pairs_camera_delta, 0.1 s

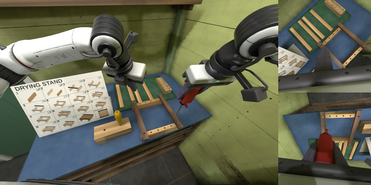R 192 12 388, -4 42 90, -99 8 -9, 42. L -24 -21 428, 15 35 93, 94 23 -24, 0. Base. Head 5 45. Camera 1358, 0 -71 -71

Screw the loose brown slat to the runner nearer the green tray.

R: position x=-2 y=-1 z=-1 rotation rx=+0.0 ry=+0.1 rz=-0.1 grip=-10 | L: position x=-2 y=+0 z=+0 rotation rx=+0.0 ry=+0.1 rz=+0.0 grip=+1 | base forward=+0 left=+0 turn_left=+5.2
